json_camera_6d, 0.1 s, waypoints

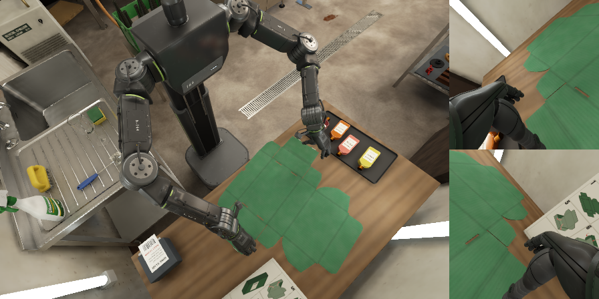R 73 336 802, -1 34 94, 75 62 -22, 81, tips 13 -10 103, 18 89 104, 3 90 105, -11 90 102, -24 88 86. L 388 1 914, -1 34 94, -76 -61 22, 81, tips 13 10 103, 18 -89 104, 3 -90 105, -11 -90 102, -24 -88 86. Base. Camera 945, -10 -42 -90
{"right": {"position": [0.073, 0.336, 0.802], "rotation": [0.660, -0.706, 0.259, 0.752, 0.623, -0.218], "gripper": 0.081, "thumb": [0.013, -0.010, 0.103], "index": [0.018, 0.089, 0.104], "middle": [0.003, 0.090, 0.105], "ring": [-0.011, 0.090, 0.102], "little": [-0.024, 0.088, 0.086]}, "left": {"position": [0.388, 0.001, 0.914], "rotation": [-0.649, 0.713, -0.263, -0.760, -0.612, 0.218], "gripper": 0.081, "thumb": [0.013, 0.010, 0.103], "index": [0.018, -0.089, 0.104], "middle": [0.003, -0.090, 0.105], "ring": [-0.011, -0.090, 0.102], "little": [-0.024, -0.088, 0.086]}, "base": [0.000, 0.000, 0.000]}

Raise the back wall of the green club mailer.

{"right": {"position": [0.073, 0.357, 0.816], "rotation": [0.656, -0.707, 0.263, 0.754, 0.618, -0.221], "gripper": 0.081, "thumb": [0.013, -0.010, 0.103], "index": [0.018, 0.089, 0.104], "middle": [0.003, 0.090, 0.105], "ring": [-0.011, 0.090, 0.102], "little": [-0.024, 0.088, 0.086]}, "left": {"position": [0.388, 0.001, 0.914], "rotation": [-0.650, 0.713, -0.264, -0.760, -0.613, 0.214], "gripper": 0.081, "thumb": [0.013, 0.010, 0.103], "index": [0.018, -0.089, 0.104], "middle": [0.003, -0.090, 0.105], "ring": [-0.011, -0.090, 0.102], "little": [-0.024, -0.088, 0.086]}, "base": [0.000, 0.000, 0.001]}
